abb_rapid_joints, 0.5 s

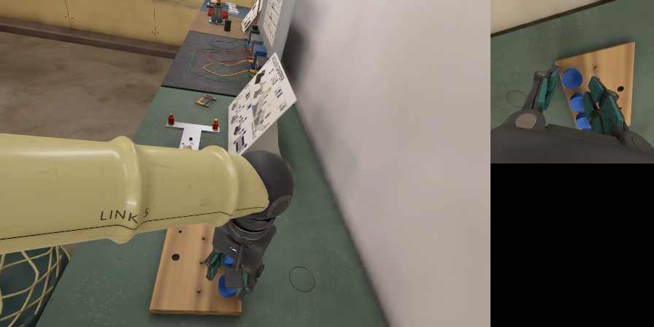R joints 127 39 38 83 -56 -71 -29, 848 -357 940, -1 1 -100, -81 59 1, 52. Torso joints 536. Camera 762 -584 1390, 21 75 -62, 98 -13 17
MoveAbsJ [127.1,38.5,38.1,83.2,-56.1,-70.9,-28.8], vmax, fine, tool0;
g_MoveTo 52.0;
Set_torso [536.3];

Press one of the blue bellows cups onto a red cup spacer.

MoveAbsJ [126.7,38.8,38.1,83.5,-56.9,-70.0,-31.2], vmax, fine, tool0;
